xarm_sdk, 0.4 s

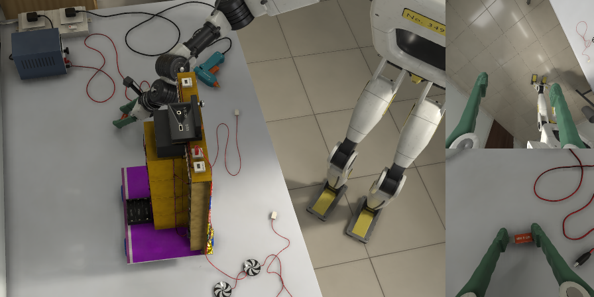R 572 -775 32, 18 -61 -77, -96 -27 -1, 47. L 580 477 654, 0 0 -100, 0 -100 0, 124. Camera 1373 30 1580, -48 -25 -84, -53 85 5
right.set_servo_cartesian([572.4, -775.1, 32.0, -179.0, -39.9, -74.9])
right.set_gripper_position(319)
left.set_servo_cartesian([580.1, 477.1, 654.2, -179.9, 0.0, 0.0])
left.set_gripper_position(850)

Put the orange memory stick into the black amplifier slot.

right.set_servo_cartesian([564.0, -768.6, 25.1, -179.7, -40.0, -99.0])
right.set_gripper_position(294)
left.set_servo_cartesian([580.2, 477.1, 654.1, -180.0, 0.0, 0.0])
